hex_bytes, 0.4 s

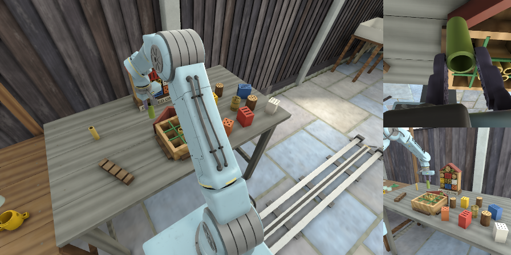R -197 538 620, -1 100 0, 66 0 75, 28. Base. Camera 717, 0 74 67, 100 0 0

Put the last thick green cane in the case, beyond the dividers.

6C8AA48507FD7E8563C53800800800
